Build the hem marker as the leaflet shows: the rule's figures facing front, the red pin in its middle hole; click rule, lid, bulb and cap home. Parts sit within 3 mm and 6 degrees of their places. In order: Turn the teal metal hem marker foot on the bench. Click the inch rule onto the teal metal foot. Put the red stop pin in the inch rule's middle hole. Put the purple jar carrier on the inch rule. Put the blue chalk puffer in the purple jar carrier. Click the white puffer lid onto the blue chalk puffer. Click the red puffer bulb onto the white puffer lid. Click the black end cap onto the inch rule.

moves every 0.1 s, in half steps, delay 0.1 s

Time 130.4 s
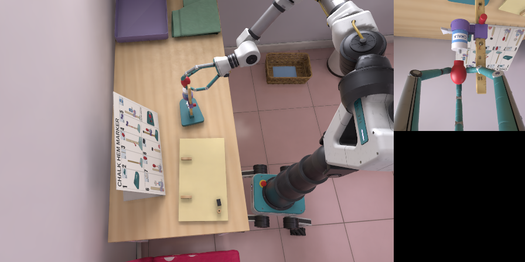C568 R483763418408531475508452413037t500472698i522511698m480510698e600674469

R503522497
R504520495
R503514497t501543483i451461467
hold
hold
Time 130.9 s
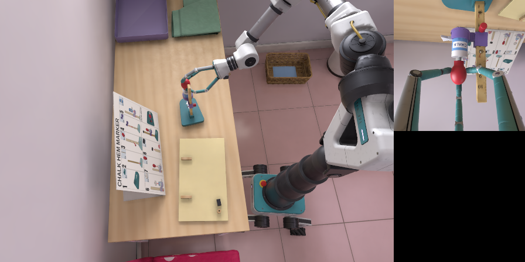C568 R482767418409532475507452412037t500473698i521511698m479510698e597676469

R503502497t501543483i453461469
hold
hold
hold
R503504497
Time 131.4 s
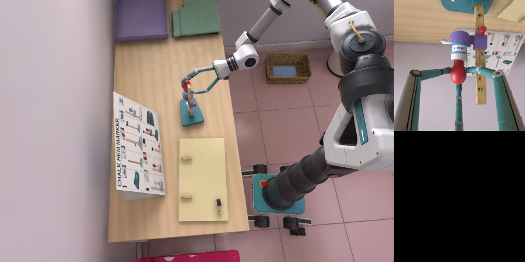C568 R483769418409533475507452412037t500472698i522511698m480510698e597676469

R503512497
R503518497
R502522494
R504526495
R505530494t501543484i453460468m541474479
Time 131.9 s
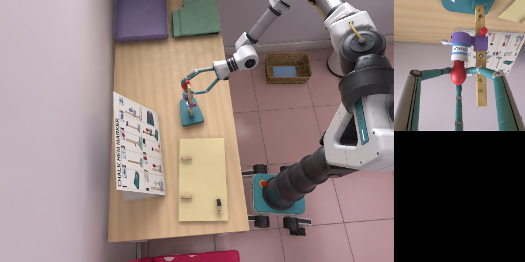C568 R482770419409532475507452412037t500473698i521512698m479510699e595677468

R505528494
Rt500543483i451470473m553472470
hold
R507522492
hold
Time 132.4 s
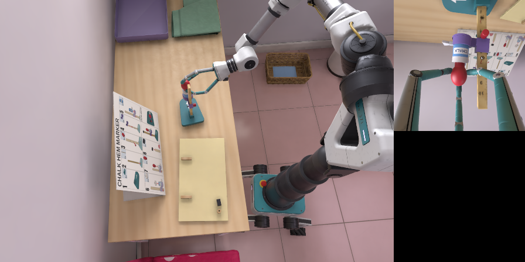C568 R482771419408531476507453412037t500475697i518516697m477512699e594678468

hold
R506508490
R505494491
R505480491
R504472493
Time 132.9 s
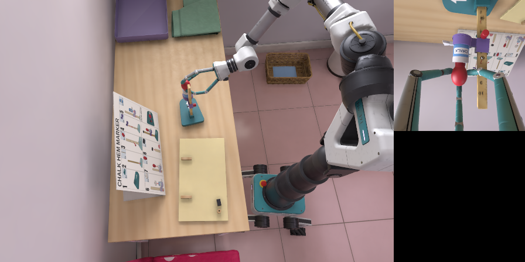C568 R483771419408532476507453412037t500475697i518516697m477512699e595678468

R501474493i450467471m551470471
hold
Ri448469470m549470472
hold
hold
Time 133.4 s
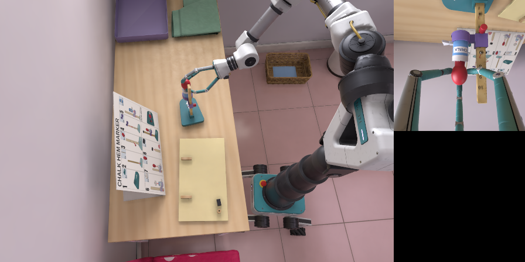C568 R483767419409533475507453412037t500475697i520515698m479512699e597676469

R504504495
R504512495
hold
hold
R502500494
hold
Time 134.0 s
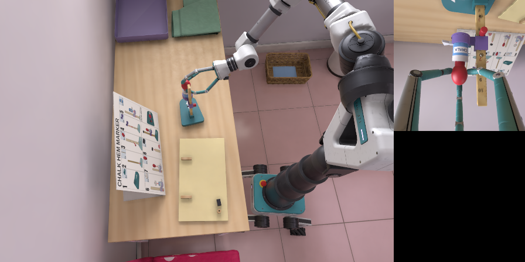C568 R483769419409533475507453412036t500475697i519515698m479512699e596677469

hold
hold
Rt500522494i472483489m526483490
Rt500499500i500500501m500500501
Ri501500500m499500500
Rt500499500i501501500m499501500
